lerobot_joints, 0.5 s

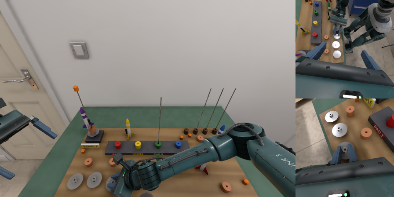R joints 67 14 -111 109 25 -38 -131, 316 135 40, 18 68 -71, 96 -27 0, 21. L joints 96 92 -96 111 135 -88 92, 310 321 258, -19 -68 -70, -96 26 1, 110. Torso joints 412. Base. Head 0 35. Camera 117 -1 577, 82 -1 -57, -1 -100 0
{"right_j1.pos": 66.9, "right_j2.pos": 14.4, "right_j3.pos": -111.3, "right_j4.pos": 109.1, "right_j5.pos": 25.3, "right_j6.pos": -37.7, "right_j7.pos": -130.8, "right_grip.pos": 19, "left_j1.pos": 95.6, "left_j2.pos": 92.1, "left_j3.pos": -95.9, "left_j4.pos": 110.5, "left_j5.pos": 134.9, "left_j6.pos": -87.9, "left_j7.pos": 92.4, "left_grip.pos": 100, "t1.pos": 412.1, "forward.pos": 0.0, "left.pos": 0.0, "turn_left.pos": 0.0, "pan.pos": -0.5, "tilt.pos": 35.0}

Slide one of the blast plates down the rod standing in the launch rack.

{"right_j1.pos": 68.5, "right_j2.pos": 14.5, "right_j3.pos": -110.9, "right_j4.pos": 110.5, "right_j5.pos": 26.7, "right_j6.pos": -38.5, "right_j7.pos": -130.6, "right_grip.pos": 0, "left_j1.pos": 95.6, "left_j2.pos": 92.1, "left_j3.pos": -95.9, "left_j4.pos": 110.5, "left_j5.pos": 134.9, "left_j6.pos": -87.9, "left_j7.pos": 92.4, "left_grip.pos": 100, "t1.pos": 412.1, "forward.pos": -0.1, "left.pos": 0.1, "turn_left.pos": 0.0, "pan.pos": -0.5, "tilt.pos": 35.0}
